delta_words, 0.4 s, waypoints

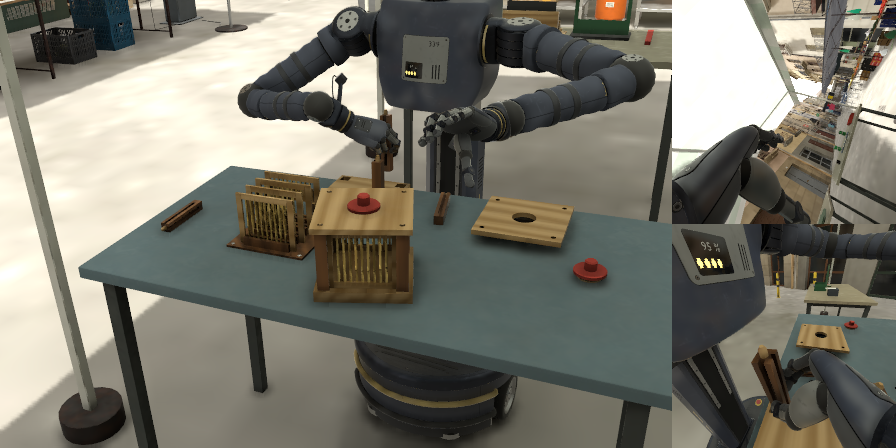R 99 641 1748, 35 78 52, 88 -9 -46, 20, tips 15 30 125, 24 64 126, 7 64 126, -10 42 57, -22 42 52. L 171 450 1145, -27 40 -88, 67 73 12, 96, tips 15 12 123, 21 -106 124, 4 -106 125, -13 -107 122, -28 -104 102. Base. Camera 783, -2 44 90, 100 5 0

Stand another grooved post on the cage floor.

R right 35 down 36 away 7 tipaway 6 ccw 2 tipleft 1 close 15t500510497i500495499m499495499r500500500l500500500 L right 0 B500500500
